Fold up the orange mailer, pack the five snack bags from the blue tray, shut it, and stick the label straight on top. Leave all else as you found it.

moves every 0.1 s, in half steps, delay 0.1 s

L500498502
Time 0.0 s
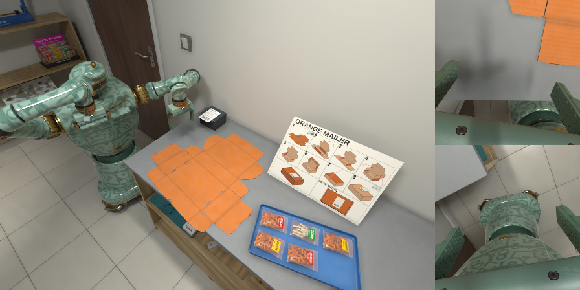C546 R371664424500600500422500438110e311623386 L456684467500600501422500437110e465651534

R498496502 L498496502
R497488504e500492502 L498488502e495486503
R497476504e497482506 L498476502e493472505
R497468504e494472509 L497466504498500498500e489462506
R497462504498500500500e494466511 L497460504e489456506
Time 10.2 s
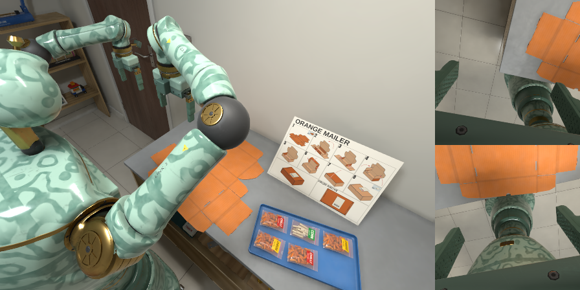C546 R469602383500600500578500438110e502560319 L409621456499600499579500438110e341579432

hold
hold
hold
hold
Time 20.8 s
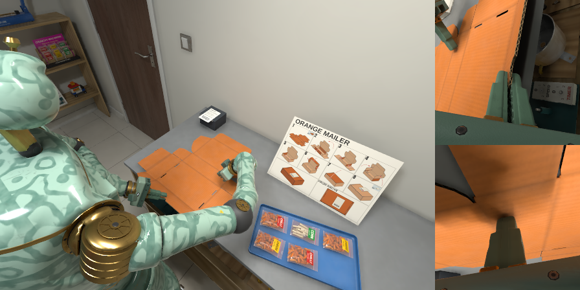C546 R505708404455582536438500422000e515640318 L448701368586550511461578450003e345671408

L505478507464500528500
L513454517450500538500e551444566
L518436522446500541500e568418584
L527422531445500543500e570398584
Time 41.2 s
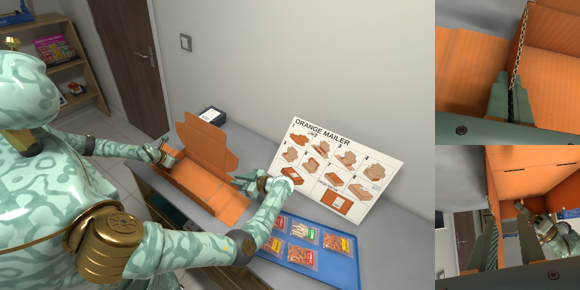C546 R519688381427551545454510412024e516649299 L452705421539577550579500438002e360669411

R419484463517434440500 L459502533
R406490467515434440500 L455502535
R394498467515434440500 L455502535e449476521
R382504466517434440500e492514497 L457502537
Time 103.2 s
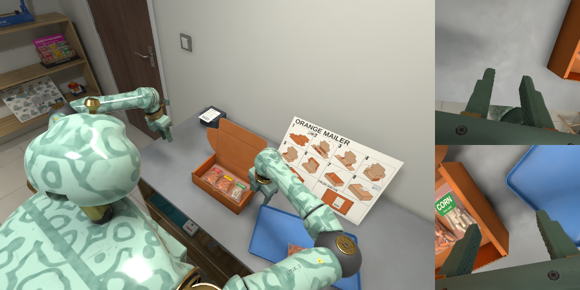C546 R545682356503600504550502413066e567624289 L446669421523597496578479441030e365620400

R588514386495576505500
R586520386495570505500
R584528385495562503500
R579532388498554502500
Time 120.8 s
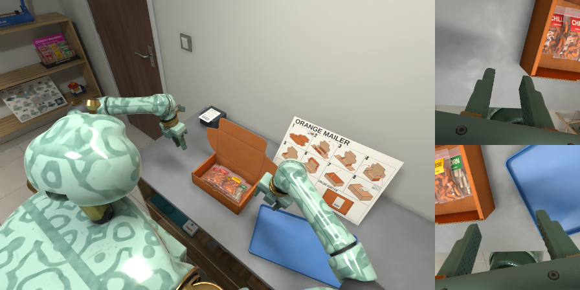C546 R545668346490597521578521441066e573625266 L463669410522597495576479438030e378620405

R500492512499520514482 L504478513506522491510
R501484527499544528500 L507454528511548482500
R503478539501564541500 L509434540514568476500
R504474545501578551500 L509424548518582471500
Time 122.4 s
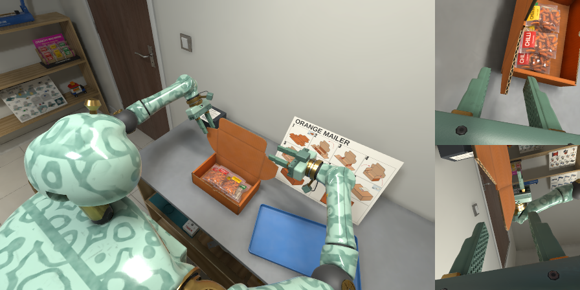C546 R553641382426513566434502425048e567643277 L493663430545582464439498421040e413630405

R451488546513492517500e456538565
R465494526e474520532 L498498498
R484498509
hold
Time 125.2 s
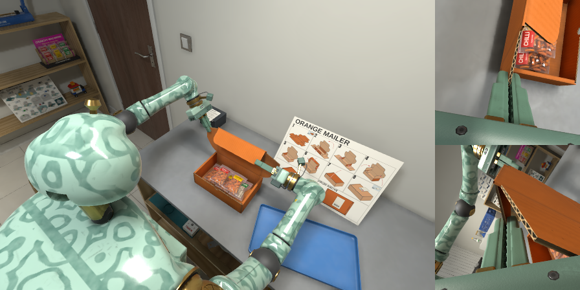C546 R540660384421500561543570556002e537675296 L493663430546581464439499421002e413631405

R515512519557504457500
R508504512533502475500
R502496502509502494500
R494490489478502518500
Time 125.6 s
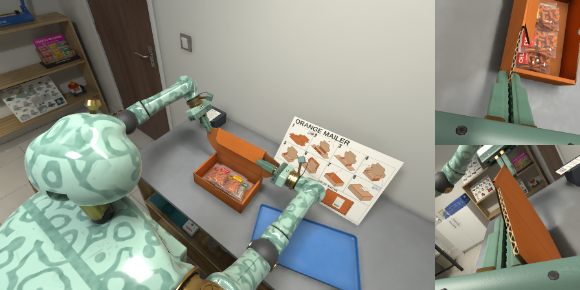C546 R542663387421501561557536574002e536671302 L493663430546581464439499421002e413631405

R486484479452500540500
R482474474433500557500e504522468
R482464474419500567500e512516466
R486456479414498570500e523506464
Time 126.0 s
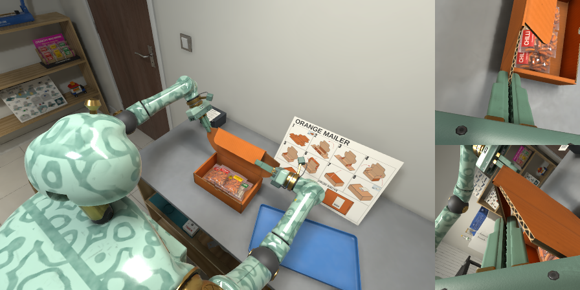C546 R539659384421501562541576551002e536675297 L493663430546581464439499421002e413631405

R489456484414498570500e530496467
R494460491426498560500e531490477
R497468495443498547500e525486484
R498480498469498527500
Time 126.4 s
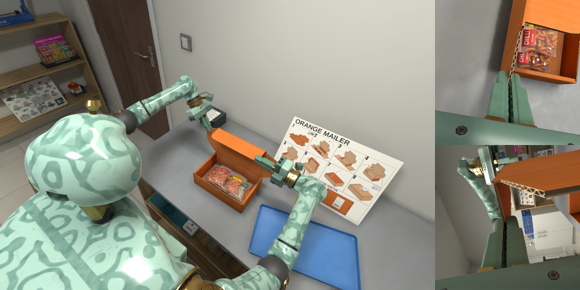C546 R538651381422501562499600498002e542674291 L493663430545582464439499421002e413631405

R498492498490498510500
hold
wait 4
R497498495
hold
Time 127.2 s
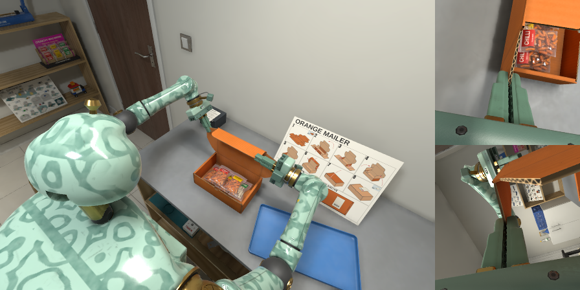C546 R538650381422500562491599488002e544673290 L493663430545582464439499421002e413631405

hold
hold
R498498498500498502538
hold
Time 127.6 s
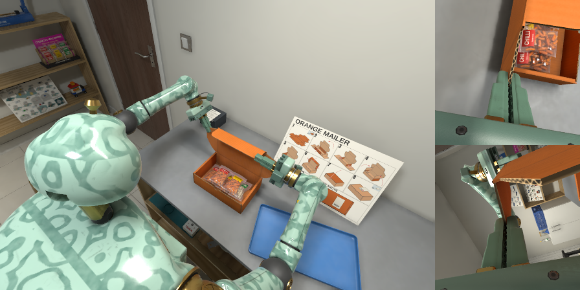C546 R537650381422500562491599489002e544673289 L493663430545582464439499421002e413631405

hold
hold
R512498488
R538498468
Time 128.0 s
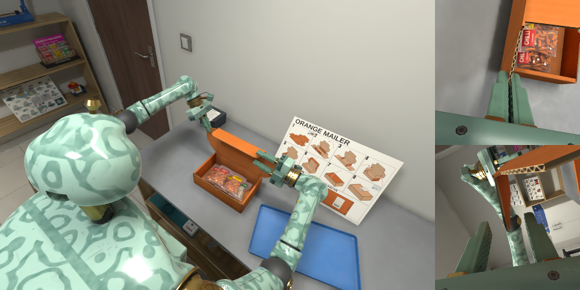C546 R537649381421500562490599488040e544673289 L493663430544583465439499421002e413630405

R559500458511494484500
R564502463526482456500
R555502477540472434500
R540504493547468423500
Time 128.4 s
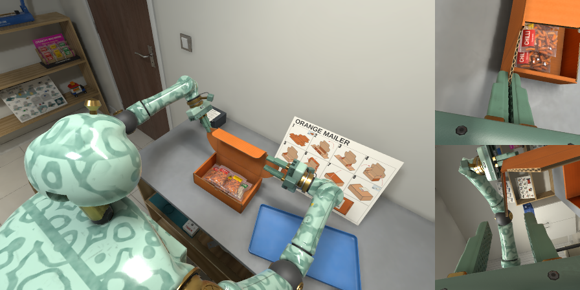C546 R548650374418506558505600497040e550668287 L493663430544583465439499421002e413630405

R530504501547466419500
R526504505546466417500e510434547
R526504505542466416500e503446539
R524502504536464415500e506452525
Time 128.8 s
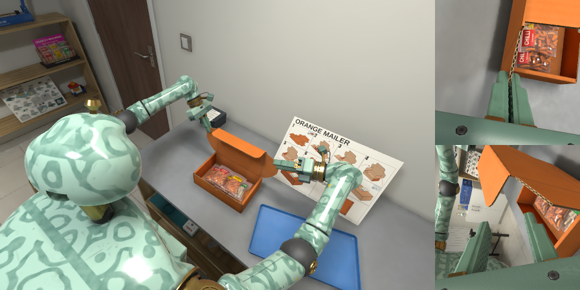C546 R556651373418536544553577536040e556652297 L493663430544583465439499421002e413630405

R524500504532462412500e512458510
R522502504530462412500e514470499
R508520512524468425500e502498498
R486546524515478450500e480532511
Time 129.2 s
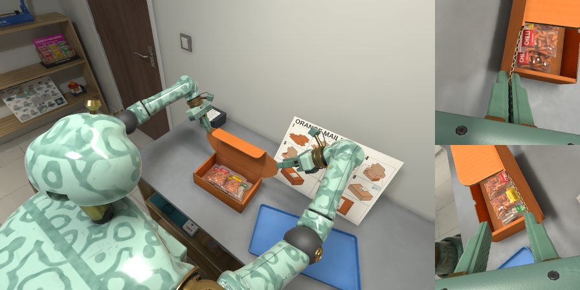C546 R561652375441572537571523567040e557643300 L493663430544582465439499421002e413630405

R473558528507488473500
R476544522
R486522510
hold
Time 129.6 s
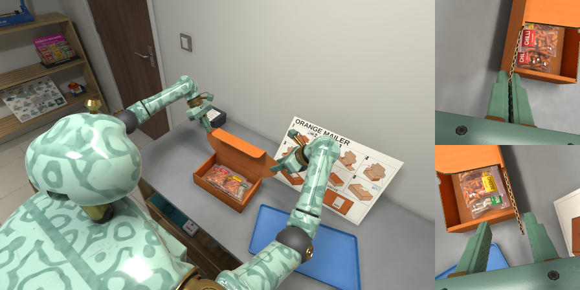C546 R557661380457582536566501575040e553650302 L493663430544582465439499421002e413630405

hold
hold
R508498514504486499460 L498498500501498496500
R516498525505472497500 L498498500503496494500
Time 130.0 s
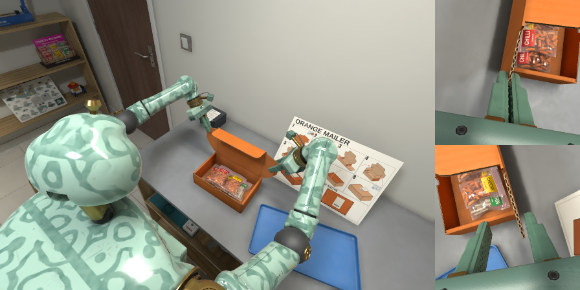C546 R557662380456582537566501575040e553651302 L493663430544582465439499421002e413630405

R511498520503478496500 L498498500503496494500
R503498505502496498500 L498498498501494496500
R494500491502524500500 L498498489500474498500
R487500483500552500500 L493498482498448498500
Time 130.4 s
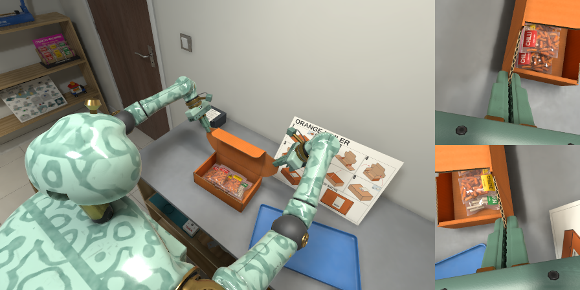C546 R559662383453582533556499583002e551645308 L493663430547582468442501419002e410632405

R475498479500578500500e501584437 L489498472498424498500e402508504
R467500480500596502500e491580439 L490498464498408498500
R464500483499600504500e488560455 L497498461498404498500
R465502490499598504500e486536477 L503498460498406498500
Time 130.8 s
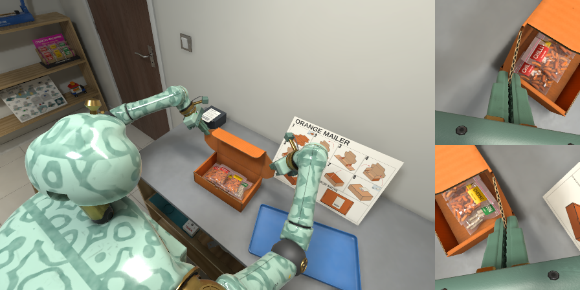C546 R555662380476582553590498544002e551661295 L491664426557582496490502401002e392633406

R465504500499596504500e483518505 L511500463496408497500
R466502506499596504500e476502530 L516500468496408497500
R468500510499592504500e468494551 L521500473498410498500
R471500513500588502500e456490565 L524500478498414500500
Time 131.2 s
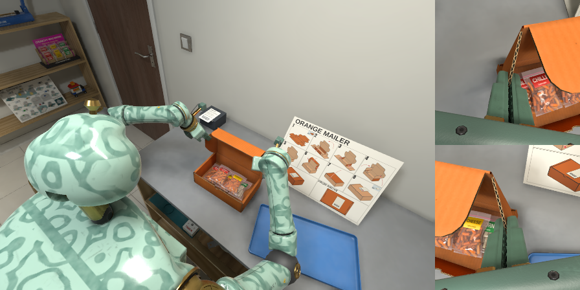C546 R546662379521581555594500465002e545666298 L493663418545581537563500423002e400627407

R475506504511564496500e463508536 L513506476508438491500
R477516484527530485500e490532476 L491516470524472480500
R474526465539508475500e518544424 L474526463538494472500
R473534457545502467500e532538404 L469536460544498469500
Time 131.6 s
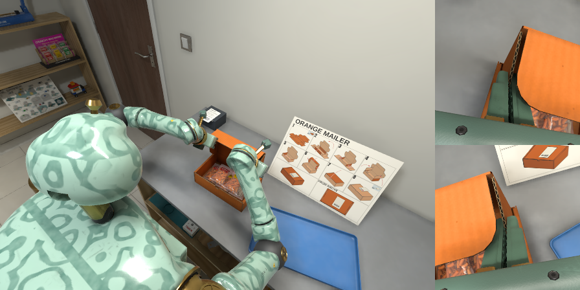C546 R541664379544574551575501434002e541668300 L495665413535574558586499450002e408626406

R477542459547502466500e534526401 L472542462549498466500
R480548464549502464500e529518408 L474548467549498466500
R481550468549502464500e518512424 L477552471549498466500
R483556470549502464500e507514440 L478558474549498464500e490606464
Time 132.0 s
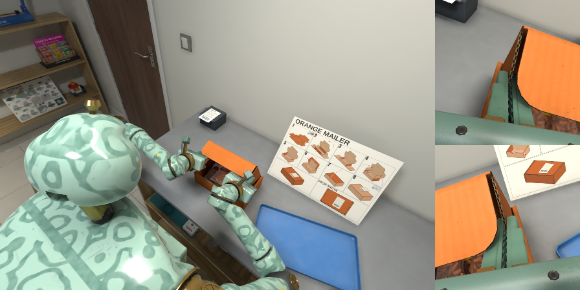C546 R536672371558540570575505435002e547674281 L489673405549540577585495448002e404640404

R488552477542500469500 L483552481542498469500e487602457
R492540486533500475500 L486542487533498475500e487580461
R497526491521500486500 L491528492521498486500e492548474
L494514497509498494500
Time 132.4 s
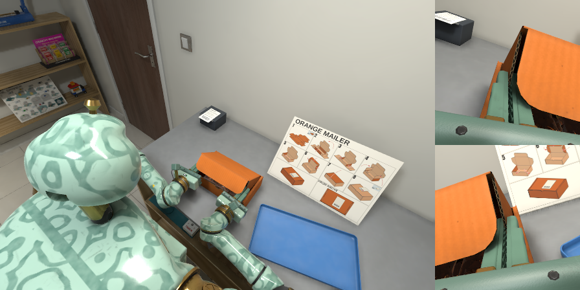C546 R532682367563504578577508437002e547677272 L486683400554504584584491446002e402659397

R504502499502502498500
hold
hold
hold
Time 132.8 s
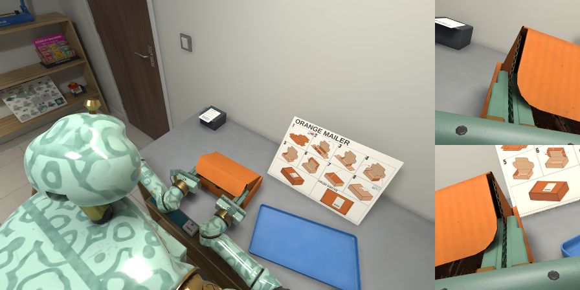C546 R532684366563499578578508438002e547678271 L485684400554499584584491446002e402661396

hold
hold
R504498501500502500514
hold
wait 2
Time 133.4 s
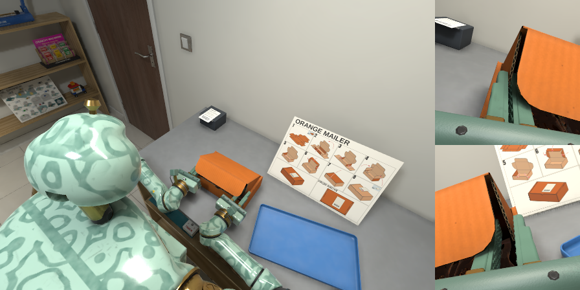C546 R532683366563499578577508437016e547678271 L485684400554499584584491446002e401661396

R496500491
R482500466
R484496444500498502500
R528484438494494509500e542468437
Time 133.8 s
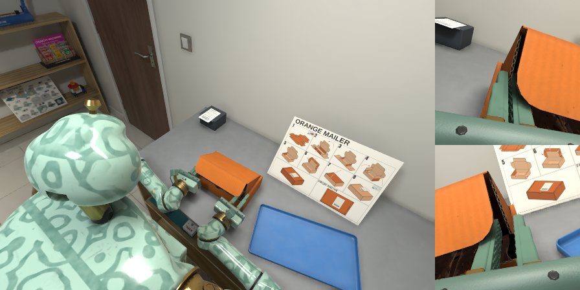C546 R530684361563500578577508437016e546679269 L485684400554499584584492446002e402661396

R572472450484490521500e576426426
R578464484469482539500e580406439
R558460515458476553500e570400462
R539460530455472557500e561392487
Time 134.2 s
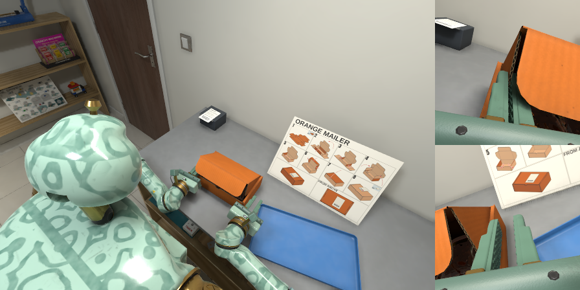C546 R542678355553525581581515443016e558667256 L485684400554499584584492446002e402661396

R530462534455470559500
R517464540454472561500
R492468553454472563500
R465474569452470564500
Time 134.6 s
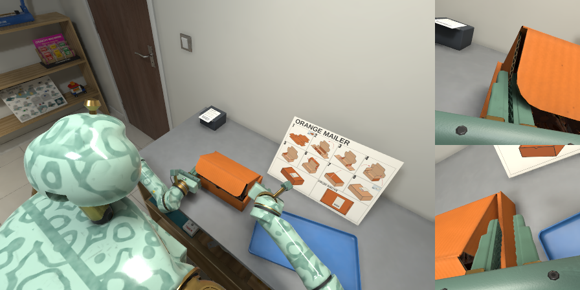C546 R548671363517566574581533451016e569645256 L485684400554499584584492446002e402661396

R445480579449466568500
R432484585449466568500
R419502585459472556500
R414526582470482539500
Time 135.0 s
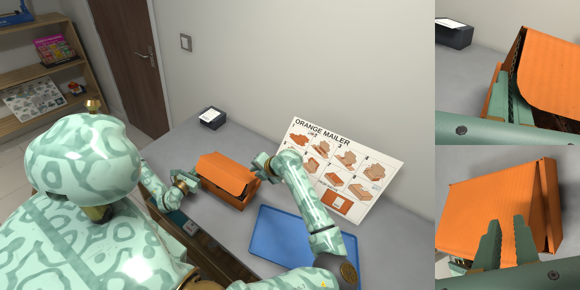C546 R537667380467583544571553454016e568637281 L485684400554499584584492446002e402661395

R426542562484492521500
R446540541495498507500
R472528519
R489512506
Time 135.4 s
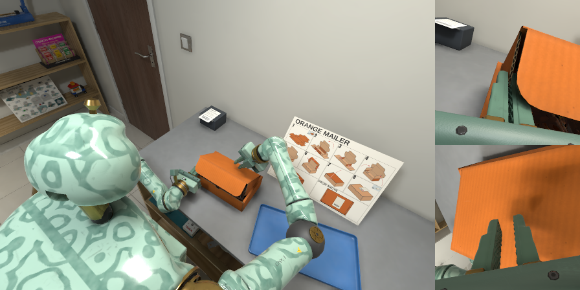C546 R523675392453582533566558452016e558639302 L485684400554499584584492446002e402661395

hold
hold
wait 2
R500500500
R502500500
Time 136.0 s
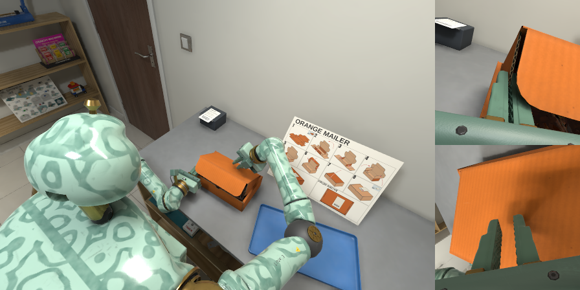C546 R522675392453582534566558452016e557640302 L485684400554499584584492446002e402661395

hold
R500500500
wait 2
R500506500500498500484
R500514502
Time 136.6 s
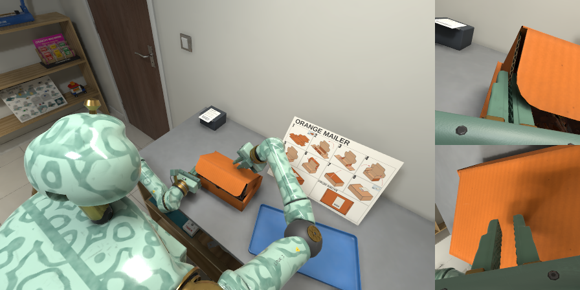C546 R523676392453582534566558452016e557640302 L485684400554499584584492446002e402661396

R499520504
R501518504
R502510502
hold
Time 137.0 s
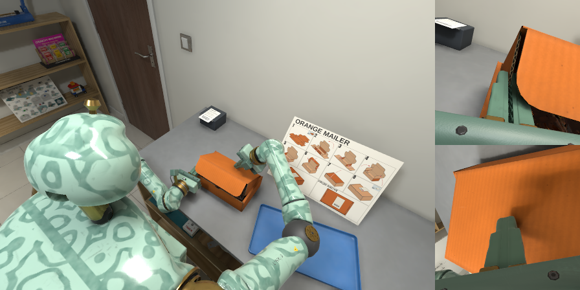C546 R523679393453582533567558453000e556641303 L485685400554499584584492446002e402661395

hold
R500506500
L500500500500500500514
hold
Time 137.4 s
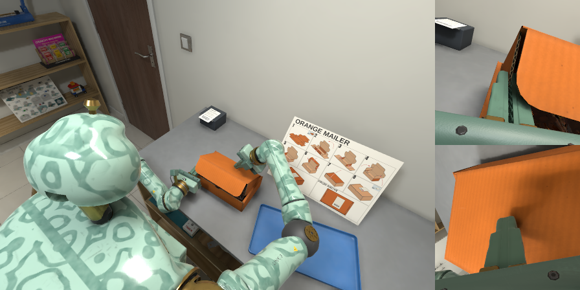C546 R523679393453581533566558453000e556641303 L485685400554499584584492446003e402661395

hold
hold
L499498496
L489498482e488518490
L477500461e477534480
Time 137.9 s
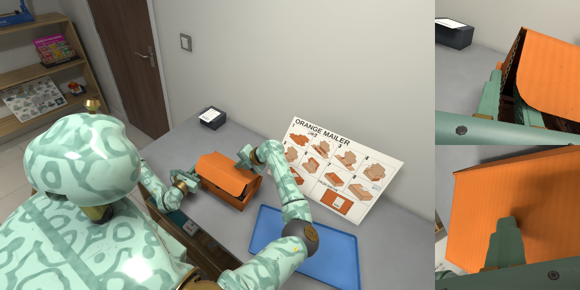C546 R523679393453582533566558453000e556641303 L485685399554499584584492446016e402662395

L460500438e473544471
L455500421500504500500e470546466
L482490419496522509500e477512490
L519478428494544519500e499462528
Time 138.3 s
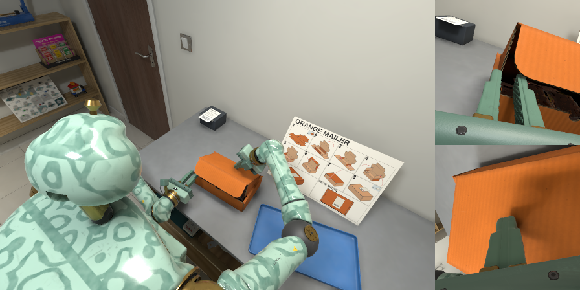C546 R523680393453582533567558453000e556642303 L477685386556500583582492444016e396670390

L549470442491558525500e520414558
L560472458491558527500e527390564
R500502498 L548482484495540517500e518410544
L527496509e508450522
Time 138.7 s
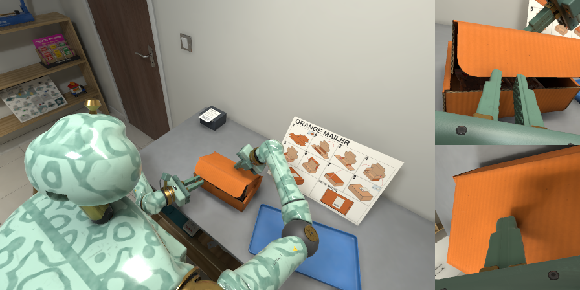C546 R523680393453582533567558453000e556642303 L487679375581516556557500418016e398656399

R499504496 L522508526e506474511
R497508495 L526510535e506478509
L526512535e507480507
R498508498 L523512533500500502500e507484505
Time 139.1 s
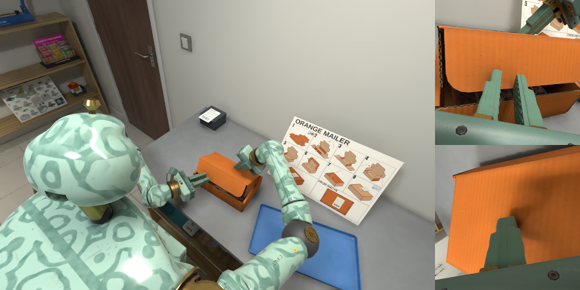C546 R522680393453582534567558453000e556642303 L492681381583517553554500416016e400648402

R498508498 L519510528e507488505
R497508495 L516508523e505490505
R497512495 L510510514
R495518493 L502512502
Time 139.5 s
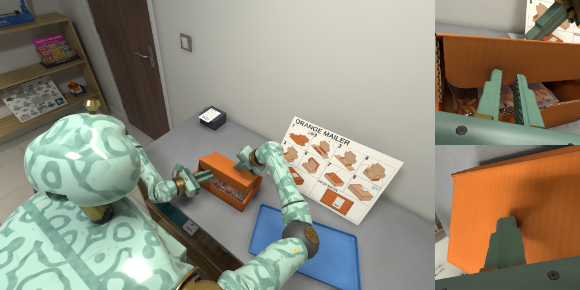C546 R522680393453582534567558453000e556642302 L496683386583518553554500416016e401646403

R494524491 L495516493
R494528491 L494518491
R494528491 L494512491
R495524493 L494506489
